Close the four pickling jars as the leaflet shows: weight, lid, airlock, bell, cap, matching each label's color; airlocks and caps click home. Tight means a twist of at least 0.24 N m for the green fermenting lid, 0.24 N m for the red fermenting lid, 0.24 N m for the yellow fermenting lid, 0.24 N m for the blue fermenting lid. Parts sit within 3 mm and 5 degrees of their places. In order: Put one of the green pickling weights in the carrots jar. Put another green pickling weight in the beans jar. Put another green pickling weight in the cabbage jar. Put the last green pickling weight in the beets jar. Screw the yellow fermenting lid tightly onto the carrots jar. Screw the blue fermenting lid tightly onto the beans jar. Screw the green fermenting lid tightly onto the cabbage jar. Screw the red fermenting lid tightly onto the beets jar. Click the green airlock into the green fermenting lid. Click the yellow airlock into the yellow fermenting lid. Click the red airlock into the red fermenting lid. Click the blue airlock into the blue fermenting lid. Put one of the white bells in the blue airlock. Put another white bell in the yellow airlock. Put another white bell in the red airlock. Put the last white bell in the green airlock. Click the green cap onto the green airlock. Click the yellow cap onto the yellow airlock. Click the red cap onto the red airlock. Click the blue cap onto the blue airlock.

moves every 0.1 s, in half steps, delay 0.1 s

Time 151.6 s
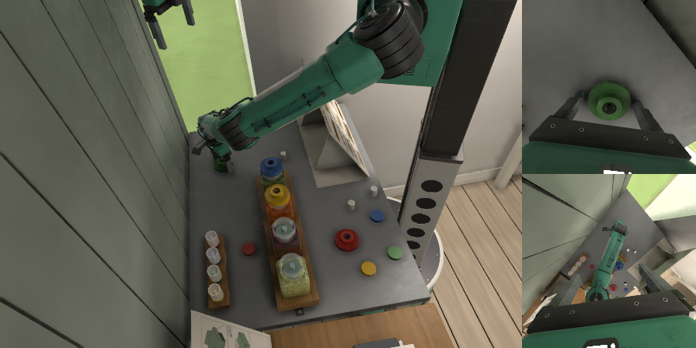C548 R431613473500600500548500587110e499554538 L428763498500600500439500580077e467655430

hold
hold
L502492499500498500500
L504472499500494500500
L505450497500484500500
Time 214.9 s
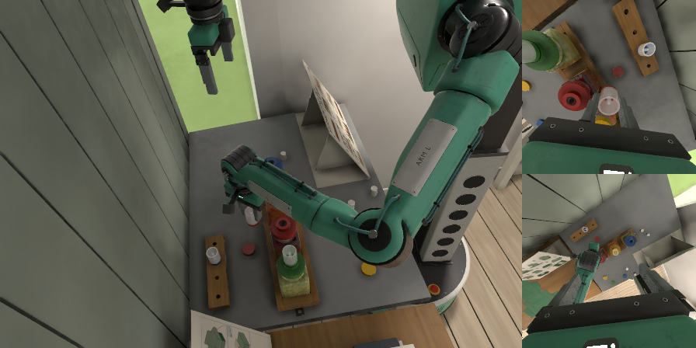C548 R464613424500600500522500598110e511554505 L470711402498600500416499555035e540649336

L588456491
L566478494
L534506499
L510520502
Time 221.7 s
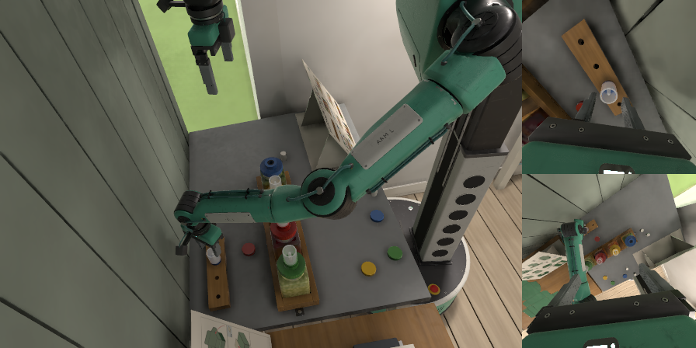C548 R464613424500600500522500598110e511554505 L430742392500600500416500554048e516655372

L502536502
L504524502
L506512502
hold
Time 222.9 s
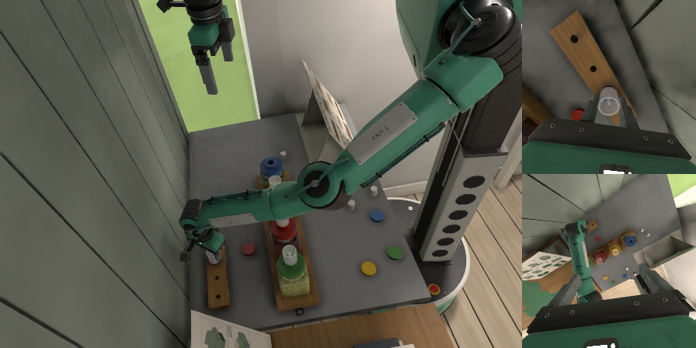C548 R464613424500600500522500598110e511554505 L430750392499600500416499554035e515658378

L504464502500500500490
L510448512e503486464
L525438531
L540434553
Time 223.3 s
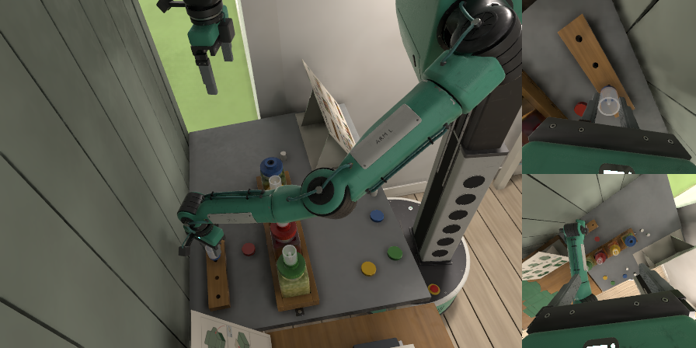C548 R464613424500600500522500598110e511554505 L432741395499600500416499554035e518656369

L552440572
L560446582
L562448586
L561452588
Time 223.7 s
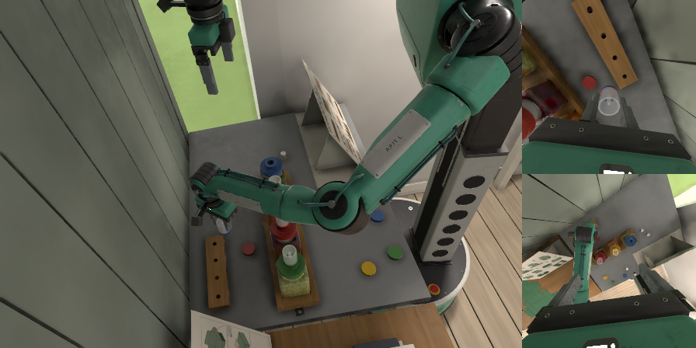C548 R464613424500600500522500598110e511554505 L444729411499600500416499554035e522656362

L562454586
L564454586500502498500
L563454588
L563454588
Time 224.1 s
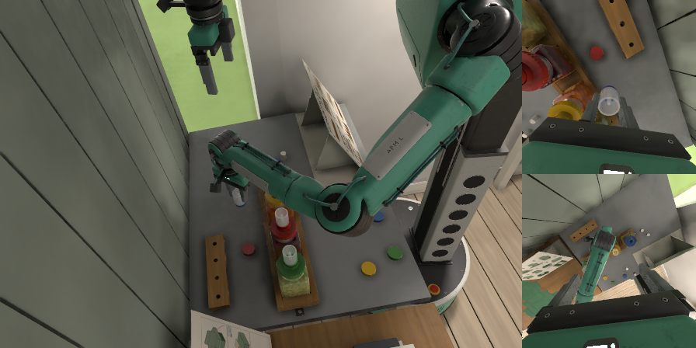C548 R464613424500600500522500598110e511554505 L457719430499600500416499554035e523658363

L563454588
L563456588
L563456588e481504539
L558458580
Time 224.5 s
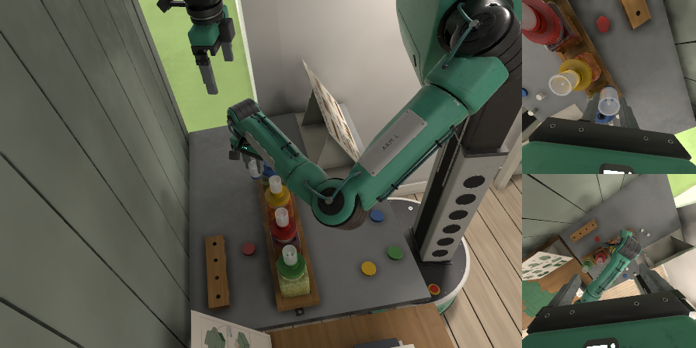C548 R464613424500600500522500598110e511555505 L471710448499600500416499554035e521660369

L550464567
L537480547
L519504527
L508514510
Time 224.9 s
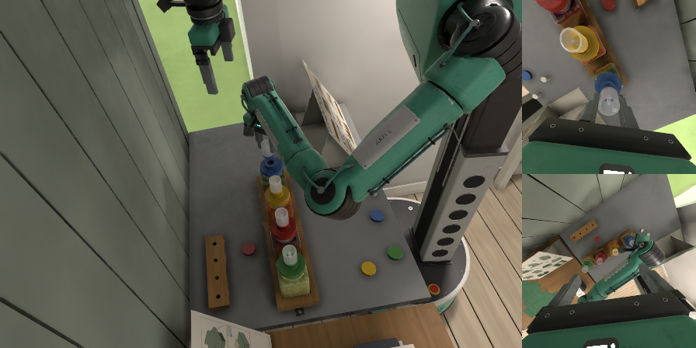C548 R464613424500600500522500598110e511555505 L478706459499600500416500554035e519661375

hold
hold
hold
hold
L502504500
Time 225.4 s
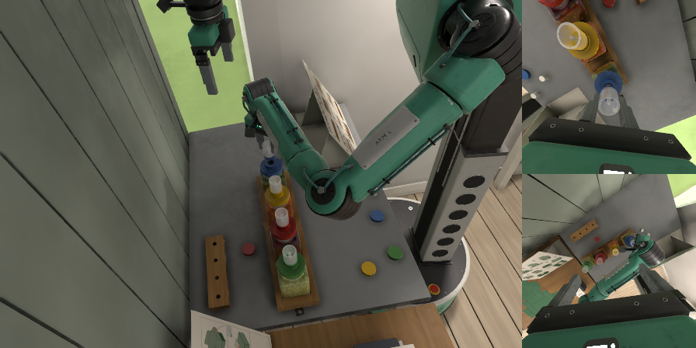C548 R464613424500600500522500598110e511555505 L478707459500600500416500554035e519662375

L502508500
L504510500
L504510500
L502512502
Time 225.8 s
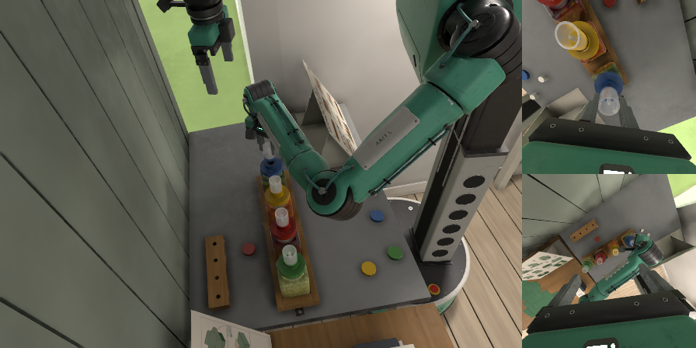C548 R464613424500600500522500598110e511555505 L479709458500600500416500555035e520662375

L502512502
hold
hold
hold
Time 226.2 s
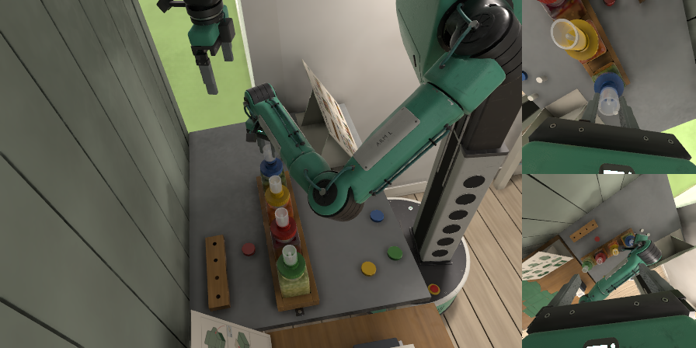C548 R464613424500600500522500598110e511555505 L479711458500600500416500555035e520663375

L502508502
L502518502
L502522502
L502520502
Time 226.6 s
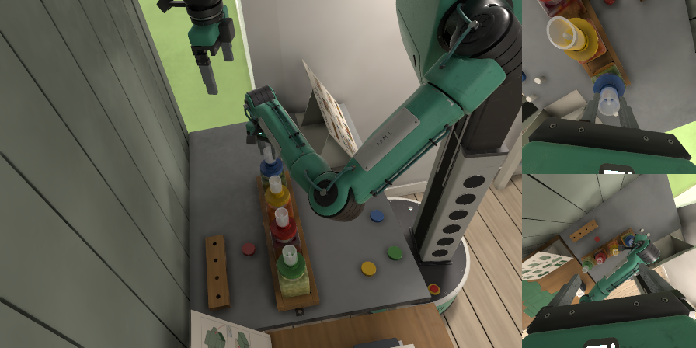C548 R464613424500600500522500598110e511555505 L478715458500600500416500554035e521664375

L502516502
L502520502
hold
hold
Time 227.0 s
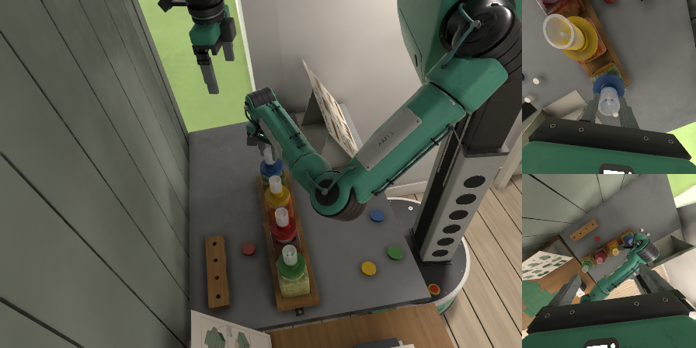C548 R464613424500600500522500598110e511555505 L479715458500600500416500554035e521664376

L502510500
L502502500
L502498502
L502494502
